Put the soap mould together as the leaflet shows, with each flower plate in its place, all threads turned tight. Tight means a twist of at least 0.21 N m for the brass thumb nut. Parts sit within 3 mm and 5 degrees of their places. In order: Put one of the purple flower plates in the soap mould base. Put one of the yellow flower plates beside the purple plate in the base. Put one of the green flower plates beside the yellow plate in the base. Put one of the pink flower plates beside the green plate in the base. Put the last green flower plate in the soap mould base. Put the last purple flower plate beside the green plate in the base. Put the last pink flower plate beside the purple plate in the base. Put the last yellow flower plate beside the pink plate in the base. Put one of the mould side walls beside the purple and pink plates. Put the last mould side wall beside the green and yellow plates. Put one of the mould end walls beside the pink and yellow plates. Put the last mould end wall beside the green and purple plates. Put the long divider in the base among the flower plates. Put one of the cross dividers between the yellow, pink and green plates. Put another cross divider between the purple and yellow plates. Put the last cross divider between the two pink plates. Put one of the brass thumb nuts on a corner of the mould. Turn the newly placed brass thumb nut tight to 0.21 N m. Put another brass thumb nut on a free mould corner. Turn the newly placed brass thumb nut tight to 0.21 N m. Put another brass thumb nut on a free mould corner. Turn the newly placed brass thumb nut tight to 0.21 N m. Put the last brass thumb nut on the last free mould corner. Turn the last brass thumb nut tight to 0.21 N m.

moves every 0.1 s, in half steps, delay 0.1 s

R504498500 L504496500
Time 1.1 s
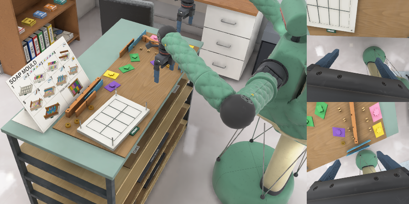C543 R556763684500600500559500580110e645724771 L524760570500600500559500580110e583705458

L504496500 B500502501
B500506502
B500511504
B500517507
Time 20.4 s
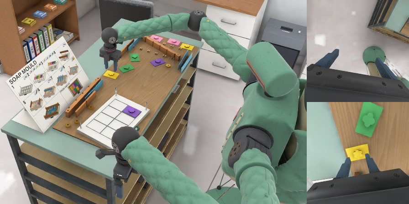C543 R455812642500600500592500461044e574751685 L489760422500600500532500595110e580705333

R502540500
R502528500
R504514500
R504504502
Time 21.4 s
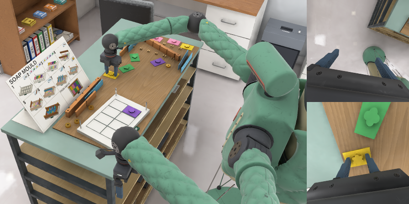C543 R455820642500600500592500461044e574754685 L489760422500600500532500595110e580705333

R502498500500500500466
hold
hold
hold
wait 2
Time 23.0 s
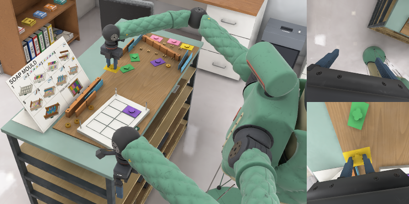C543 R458799631499600501591501459030e574746684 L490760422500600500532500595110e580705333

R536494376498506500500e465494476
R536498376498506500500
R538498376498506500500
R540498374498506500500
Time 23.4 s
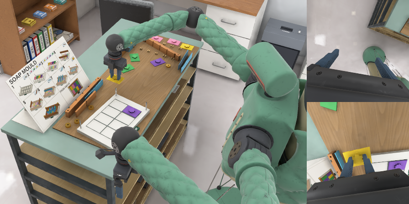C543 R465798605500600500589501455030e569743680 L489760422500600500532500595110e580705333

R538496374498506500500e448490460
R536496376500506500500
R538496376500506500500
R538500378498506500500
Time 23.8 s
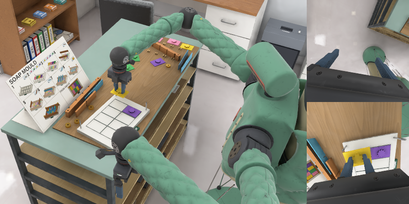C543 R472798579499600501587501451030e559741673 L489760422500600500532500595110e580705333

R536502382498506500500
R531516399500506500500
R524534421e452510454
R514552457498502500500e469524473
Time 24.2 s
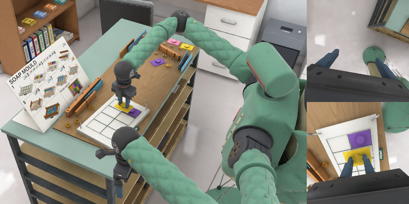C543 R479801556500600501585501448030e548740663 L489760422500600500532500595110e580705333

R507558482
R504548498
R504528502500500500500
R502508500
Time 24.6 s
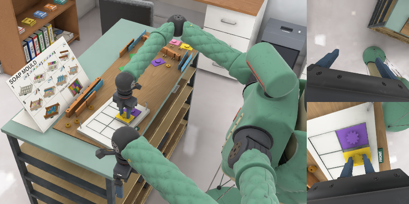C543 R480812552500600500585500447030e544745660 L489760422500600500532500595110e580705333

hold
hold
hold
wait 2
R504496504
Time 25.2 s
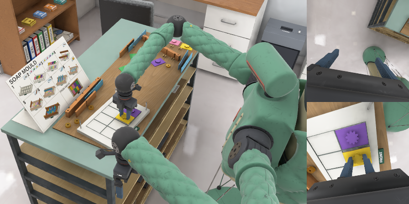C543 R480812551500600500585500447030e544746660 L489760422500600500532500595110e580705333

hold
hold
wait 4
R502498502
R502502502500498500500
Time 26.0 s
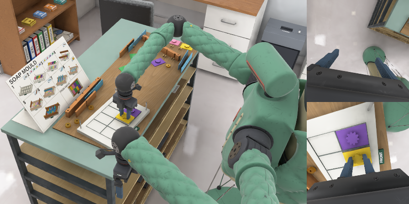C543 R480812552500600500585500447030e544746660 L489760422500600500532500595110e580705333

hold
R502502502
R502502502
R502504500
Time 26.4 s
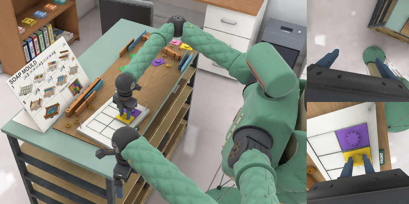C543 R480813552500600500585500448030e544746660 L489760422500600500532500595110e580705333

R502504500
R502502500
R502502502
hold
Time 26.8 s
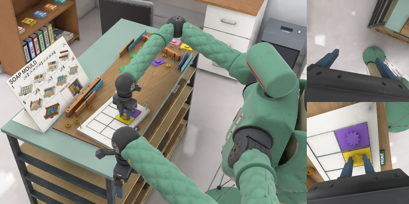C543 R480814552500600500585500448030e544747660 L489760422500600500532500595110e580705333

hold
R502498500
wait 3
R502498502500500500510
R502498502500500500509
hold
hold
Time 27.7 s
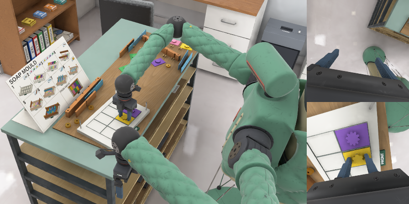C543 R480814552500600500585500448040e544747660 L489760422500600500532500595110e580705333

hold
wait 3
R504486500
R504476500
R502462502
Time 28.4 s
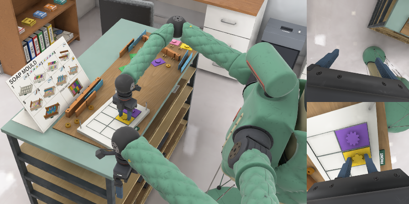C543 R480813552500600500585500448039e544747660 L489760422500600500532500595110e580705333

R502456508500500502504
R501466532500496502500
R501484564500494500500
R499496602500490500500
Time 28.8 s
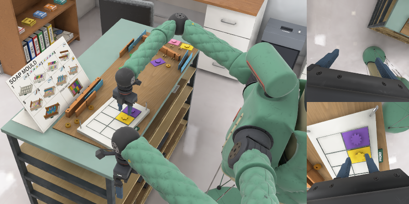C543 R480806556499600500586501449043e546744661 L489760422500600500532500595110e580705333

R496498628500488500500e567510563
R496496638500486500500e573508563
R495496640500486500500e575508560
R497498640500486500500
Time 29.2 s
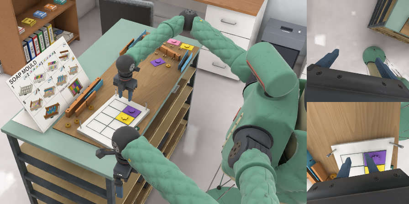C543 R478806582500600500590500457043e560745674 L490760422500600500532500595110e580705333

R497498640500486500500
R495498642500486500500
R495498646502486500500e562512537
R495498644502484500500e557506531
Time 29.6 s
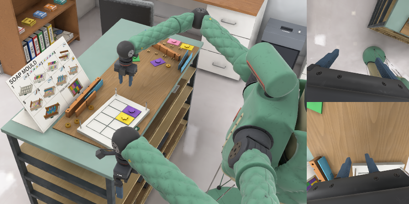C543 R477807611500600499594500467043e577748686 L489760422500600500532500595110e580706333

R495496642500484500500e553504526
R495498642500486500500
R497496640502486500500
R498498624502488500500
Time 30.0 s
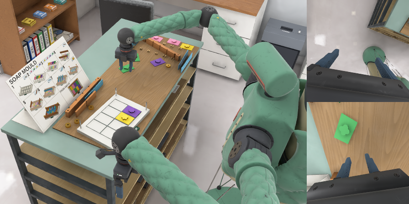C543 R476806640500600499597500477043e590749692 L490760422500600500532500595110e580706333

R497498604500490500500
R499498564500494502500
R501498530
R502504508
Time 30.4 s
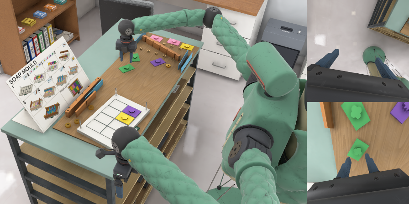C543 R475806658500600499599500483043e596751695 L489760422500600500532500595110e580706333

R502512502
R502510500
hold
hold
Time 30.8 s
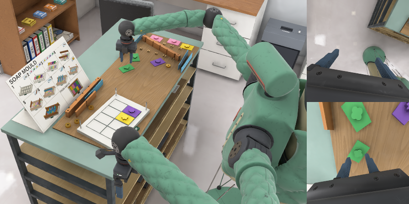C543 R475808659500600500599500483043e597752695 L489760422500600500532500595110e580706333

hold
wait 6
R504502500
R504508500
R504522500
